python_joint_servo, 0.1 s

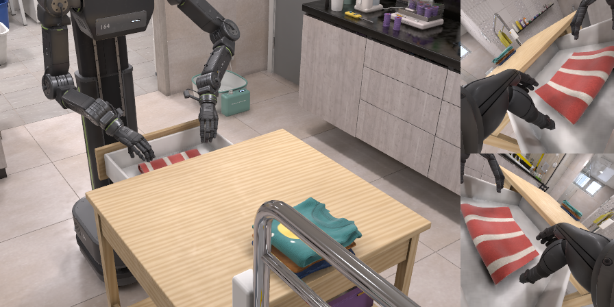R joints -6 7 -6 103 -147 51 154, 462 -116 792, 15 23 -96, 87 43 24, 74, tips 12 -4 104, 18 83 106, 3 83 106, -11 83 102, -23 80 90. L joints 19 46 -57 103 14 -28 43, 462 122 792, 16 -23 -96, -87 42 -24, 74, tips 13 4 105, 18 -83 106, 3 -83 106, -11 -83 103, -24 -83 88. Torso joints 782. Base. Camera 2038 -798 1776, -72 48 -50, 55 83 -1
right.servo_j([-0.111, 0.118, -0.103, 1.798, -2.560, 0.890, 2.690])
right.gripper.move(0.074)
right.move_thumb(0.012, -0.004, 0.104)
right.move_index(0.018, 0.083, 0.106)
right.move_middle(0.003, 0.083, 0.106)
right.move_ring(-0.011, 0.083, 0.102)
right.move_little(-0.023, 0.080, 0.090)
left.servo_j([0.325, 0.795, -1.000, 1.804, 0.253, -0.497, 0.747])
left.gripper.move(0.074)
left.move_thumb(0.013, 0.004, 0.105)
left.move_index(0.018, -0.083, 0.106)
left.move_middle(0.003, -0.083, 0.106)
left.move_ring(-0.011, -0.083, 0.103)
left.move_little(-0.024, -0.083, 0.088)
torso.move(0.782)
base.move(0.000, 0.000, 0.000)

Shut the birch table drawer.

right.servo_j([-0.112, 0.118, -0.102, 1.805, -2.561, 0.895, 2.694])
right.move_thumb(0.013, -0.004, 0.104)
right.move_middle(0.004, 0.083, 0.105)
right.move_little(-0.023, 0.082, 0.089)
left.servo_j([0.326, 0.799, -0.998, 1.815, 0.255, -0.506, 0.748])
left.move_thumb(0.013, 0.003, 0.105)
left.move_little(-0.023, -0.083, 0.088)
